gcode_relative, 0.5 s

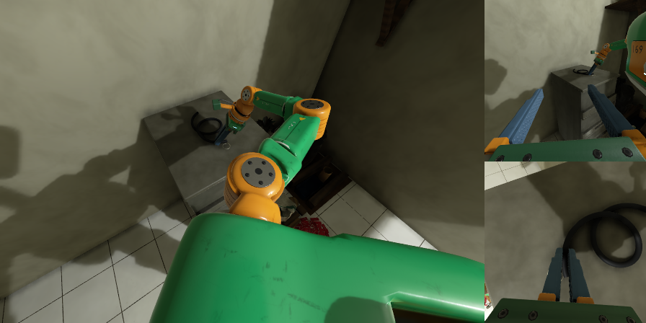R 256 -516 22, 53 11 -84, 22 -98 1, 9. L 316 104 208, 22 -97 -9, -98 -22 2, 80. Camera 89 -105 495, 9 -57 -82, -98 -18 1

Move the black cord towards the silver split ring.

T1 G91 G1 X-4.9 Y22.7 Z3.5 A-0.2 B0.0 C4.7 S6.0
T2 G91 G1 X0.3 Y0.9 Z0.1 A0.0 B0.1 C-0.1 S80.0
